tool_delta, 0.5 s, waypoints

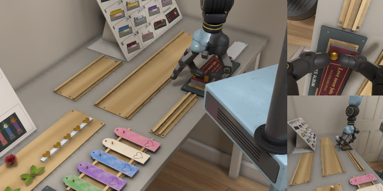R 198 800 1177, -3 100 1, -94 -3 35, 12, tips 0 -20 158, 30 100 175, 0 15 160, -30 99 174. Camera 853, 0 60 80, 100 1 0

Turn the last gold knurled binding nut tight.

R501499500500505367503t500499500i500524483m500502500r500524483
